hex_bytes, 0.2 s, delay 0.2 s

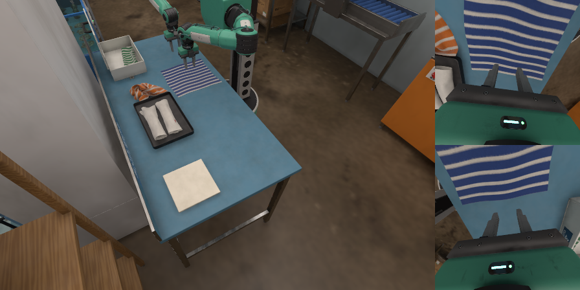R -280 843 1417, 0 100 1, -87 0 -49, 41. L -175 839 1225, -1 100 0, 88 1 47, 40. Base. Camera 967, -1 80 60, 100 1 0

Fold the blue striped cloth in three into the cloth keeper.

8A76FC897800800800A187639008A6800800800A24800800800
